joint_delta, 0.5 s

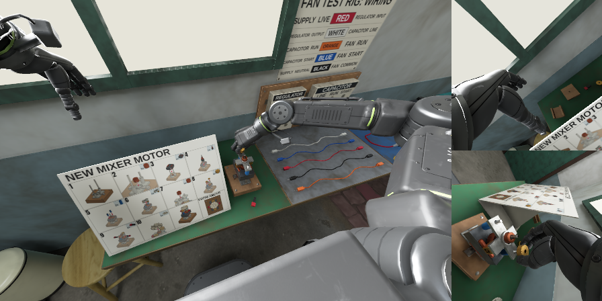R joints 104 66 -115 114 115 -41 -71, 474 -198 967, 35 2 -94, -11 99 -2, 18, tips 12 23 105, 20 53 106, 5 53 105, -9 36 47, -18 35 43. L joints 149 44 -124 109 100 -68 59, 500 177 1219, 0 0 -100, -100 0 0, 81, tips 13 10 103, 18 -89 104, 3 -90 105, -11 -90 102, -24 -88 86. Torso joints 723. Base. Camera 128 -25 1391, 63 -20 -75, -31 -95 0

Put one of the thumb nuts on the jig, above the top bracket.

R490498499497496508496485t503514496i498492497m500495498r500499500l500500500 B500500500
